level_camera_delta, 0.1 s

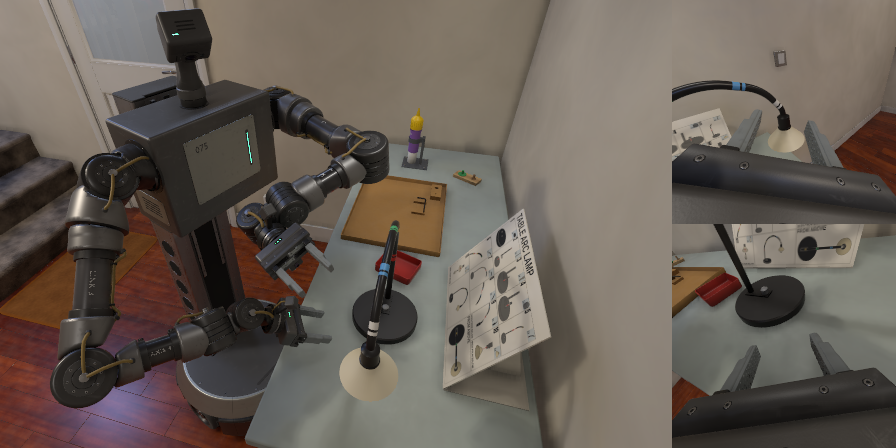R -32 806 601, 83 50 23, 27 0 -96, 70. L -40 520 498, 63 0 -78, -73 34 -59, 60. Base. Camera 863, 0 62 79, 100 0 0

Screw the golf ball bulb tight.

done
